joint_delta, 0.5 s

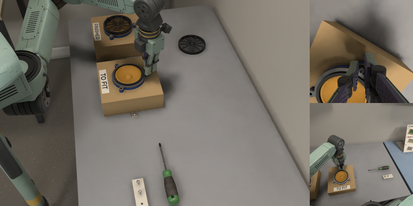R joints -54 105 72 120 69 99 -73, 610 -55 103, 0 4 -100, 5 -100 -4, 8. Torso joints 617. Base. Camera 123 -688 873, 40 50 -77, 78 -63 0

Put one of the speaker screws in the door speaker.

R500500500500500500500515 B500500500
